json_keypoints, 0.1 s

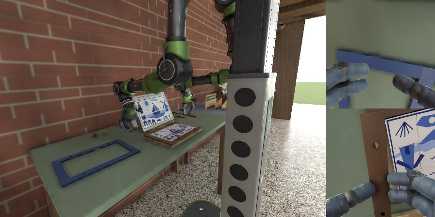R 308 -213 94, 0 0 -100, 13 99 0, 15, tips 0 -16 128, 12 16 131, -12 16 131. L 401 227 79, 19 0 -98, -98 3 -19, 30, tips 0 24 130, 12 -23 131, -12 -23 131. Base. Camera -235 656 358, 65 -73 -21, -75 -66 -3
{"right": {"points": [308.4, -212.1, 213.9, 306.2, -230.0, 93.9, 310.7, -195.2, 93.8], "thumb": [0.0, -15.7, 128.3], "index": [11.5, 16.5, 130.7], "middle": [-11.5, 16.5, 130.6]}, "left": {"points": [377.8, 227.0, 196.4, 376.4, 228.2, 73.9, 425.1, 226.8, 83.4], "thumb": [0.0, 23.7, 129.6], "index": [11.5, -22.8, 130.7], "middle": [-11.5, -23.1, 130.9]}, "base": [0.0, 0.0, 0.000]}

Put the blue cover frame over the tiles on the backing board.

{"right": {"points": [308.5, -200.9, 215.9, 307.6, -211.0, 95.9, 307.8, -190.8, 95.9], "thumb": [0.0, 4.3, 113.4], "index": [11.5, -0.5, 120.7], "middle": [-11.5, -0.6, 120.6]}, "left": {"points": [427.0, 291.5, 200.2, 422.8, 294.8, 77.7, 471.8, 292.5, 86.1], "thumb": [0.0, 23.7, 129.7], "index": [11.5, -23.6, 131.1], "middle": [-11.5, -23.5, 131.0]}, "base": [0.1, 0.0, 0.000]}
